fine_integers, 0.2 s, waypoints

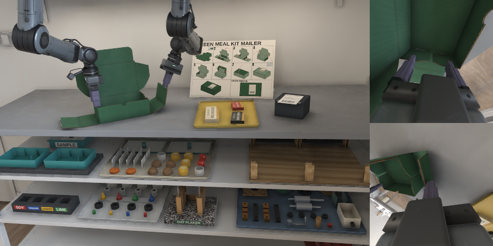R 329 -213 102, -1 43 -90, 1 -90 -43, 0. L 328 120 85, 1 0 -100, -100 0 -1, 79. Base. Camera -1205 274 534, 87 -33 -36, -37 -93 -6
32868,-21284,10153,-26964,-148,64,0,32789,12031,8480,-22219,22144,-102,7916,0,0,0

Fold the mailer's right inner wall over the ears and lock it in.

32909,-17818,11718,-28450,-33,21,1,32667,12132,8060,-22243,22191,-24,7918,10,1,0
